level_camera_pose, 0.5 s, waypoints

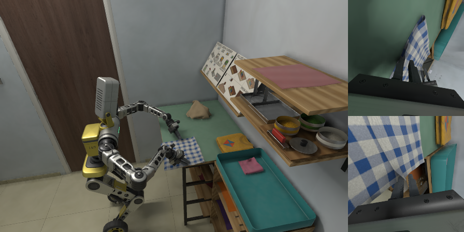R 43 1021 1009, 74 67 10, 67 -74 9, 14. L -3 1021 1291, 49 60 -63, 37 -80 -48, 14. Base. Camera 1826, -3 53 85, 100 5 0
R511755502574567510567426509014 L499755573549560437537420452014 B500500500

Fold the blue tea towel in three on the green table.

R505753502574567510566426509014 L496754577
